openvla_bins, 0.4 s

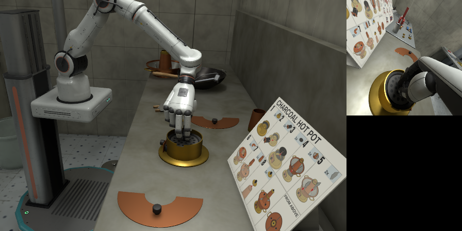R 44 75 1089, -3 92 38, -27 36 -89, 3, tips 20 53 176, 34 78 178, 8 78 178, -14 61 79, -31 59 72. Base. Camera 593, 4 -91 -41

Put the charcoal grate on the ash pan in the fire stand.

128 128 128 128 128 128 29 128 122 128 128 135 128 128 135 128 128 127 130 128 127 130 128 128 128
